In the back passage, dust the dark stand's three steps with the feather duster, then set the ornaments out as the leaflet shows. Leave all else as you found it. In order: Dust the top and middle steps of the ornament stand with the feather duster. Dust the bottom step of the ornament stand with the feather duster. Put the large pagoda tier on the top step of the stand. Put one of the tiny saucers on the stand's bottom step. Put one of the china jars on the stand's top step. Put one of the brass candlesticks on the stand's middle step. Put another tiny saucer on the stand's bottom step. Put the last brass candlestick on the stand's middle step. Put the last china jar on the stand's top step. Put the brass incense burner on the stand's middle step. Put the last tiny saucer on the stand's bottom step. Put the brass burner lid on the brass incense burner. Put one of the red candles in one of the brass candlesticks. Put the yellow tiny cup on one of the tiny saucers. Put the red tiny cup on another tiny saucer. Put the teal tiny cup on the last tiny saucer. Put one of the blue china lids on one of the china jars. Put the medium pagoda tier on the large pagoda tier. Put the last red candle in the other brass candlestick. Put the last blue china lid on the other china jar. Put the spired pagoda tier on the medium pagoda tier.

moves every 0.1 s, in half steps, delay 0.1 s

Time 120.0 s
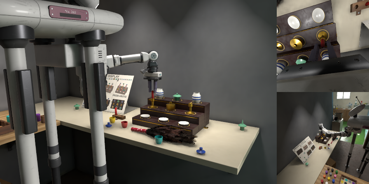C511 R520570615500600500419500559026e433523592

R435478494
R410510490
R398532489
R400544490
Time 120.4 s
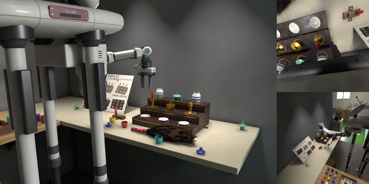C511 R505567613500600501419500558057e416524588

R403552490
R404556489
R406558489498500500500
R410562490e419544453
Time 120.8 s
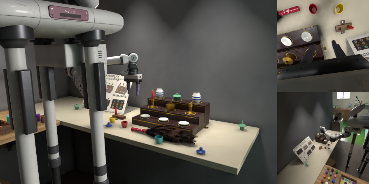C511 R485578611500600500419500558057e397531580

R412566490e426546451
R414568491
R418572490
R424574491
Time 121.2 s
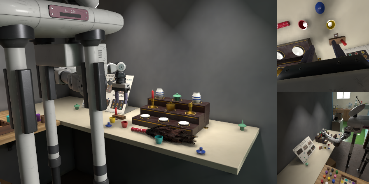C511 R468590609501600500419501558057e386538572

R444564494
R464550495
R482528498
R494510500
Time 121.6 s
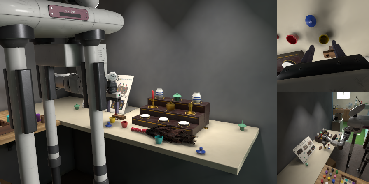C511 R456604607501600500419501558057e377545563

hold
hold
R500524500
R500548502
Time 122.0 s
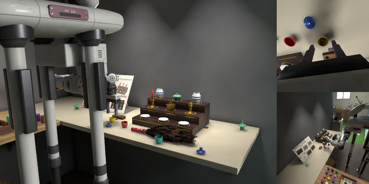C511 R455606607501600500419500558057e377546562

R501554502
R502542500500500500460e502530499
R500526500500500500460e500520498
R500510500500500500460
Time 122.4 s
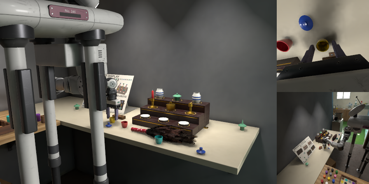C511 R456616607501600500419501558057e377552562

R498502500502500500460
R500500500500500500461
R500500500500500500500
hold
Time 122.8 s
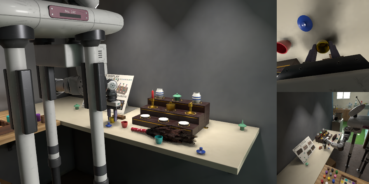C511 R455617608501600500419501558039e377551562

hold
hold
hold
R502478500
R507454498
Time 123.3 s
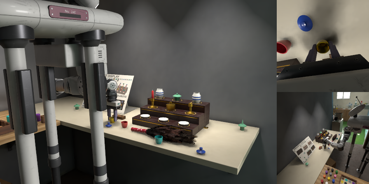C511 R456615608501600500419500558039e377551562

R526436494
R550432490
R573440487
R587454482
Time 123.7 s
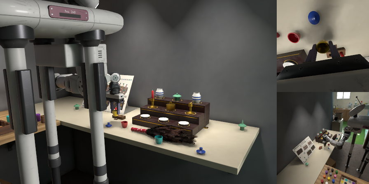C511 R463603606500600500419500558039e380545566

R594468480e568490558
R596478480e570494557
R597486481e578496552
R599488481
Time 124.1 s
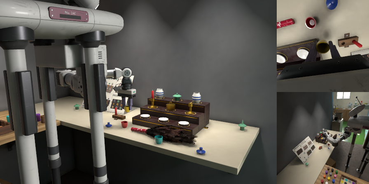C511 R482597602500600500419500558039e393542578

R598492479
R594498480
R576498486
R554498489
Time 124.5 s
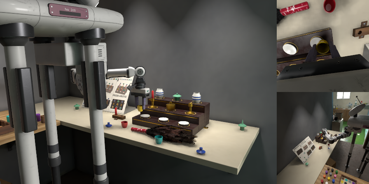C511 R504595598500600500419500558039e414540589

R528500495
hold
R500500500
hold
R500502500
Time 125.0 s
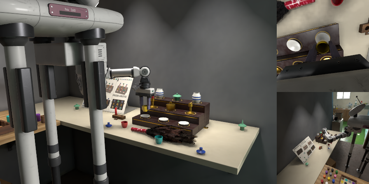C511 R508595597501600500419501558039e417540590

R500514500
R499528498
R499536498
R498534500
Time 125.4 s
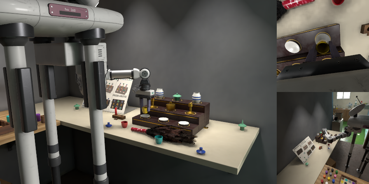C511 R508599597500600500419500558039e417542590

R500526500
R500516500500500500514
R500508500
R500504500
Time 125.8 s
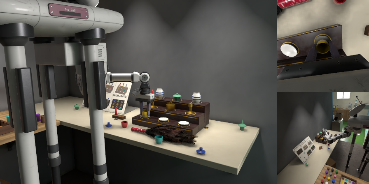C511 R508604597500600500419501558039e417544590

hold
hold
hold
R500478500
R495458497500500500505
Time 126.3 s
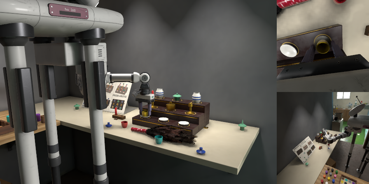C511 R508604597500600500419500558053e417544590

R468450488
R438458476
R414476466
R400496461e403504451
